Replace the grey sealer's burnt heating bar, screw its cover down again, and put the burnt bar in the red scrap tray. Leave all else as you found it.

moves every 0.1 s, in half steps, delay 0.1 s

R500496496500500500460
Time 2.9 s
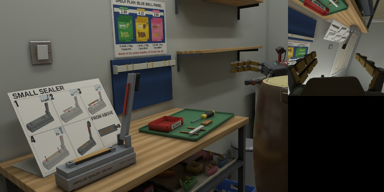C510 R591529516400508495507531405132e645425485

R495502507501498494460
R490512523505498485460
R484520540506496477500
R481528550507494469460
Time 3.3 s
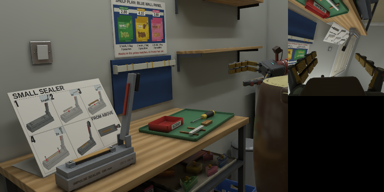C510 R590531520401514494511532406128e643424486

R479530554509494465460
R479530556510494463460
R479530556510494463460
R480528558509494465460
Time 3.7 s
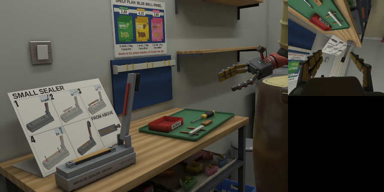C510 R585538532408539490524533409095e635421488

R480530558508494463460
R480532558510494463500
R480530560510494463500
R480530558510494463500
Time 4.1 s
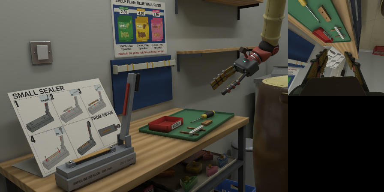C510 R581545546422561489537531412058e625419490

R481528556511494465500
R481530556509494465500
R481532556508492463500
R480532558510492463500
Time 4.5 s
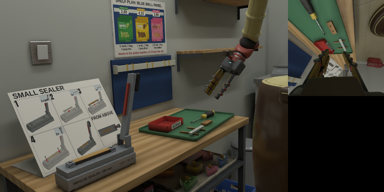C510 R577552559441580489549525416050e615420493

R480530560510494463500
R482528558510494463500
R481528556510492463500
R481528556511492465500
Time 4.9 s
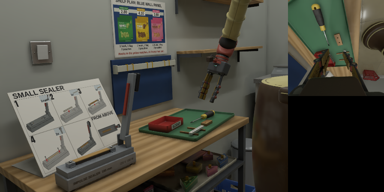C510 R573559572464593492559516421050e603425496

R484530558511494465500
R484530558511494465500
R485526550509494467500
R488522541507494471500
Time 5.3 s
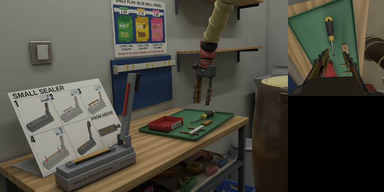C510 R569566586489599497565505424050e592435500

R492512525506496481500
R499504506
R502496496502500498500
R504496496
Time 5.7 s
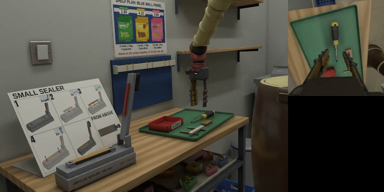C510 R568568591500600500567500426050e586443502

hold
hold
hold
hold
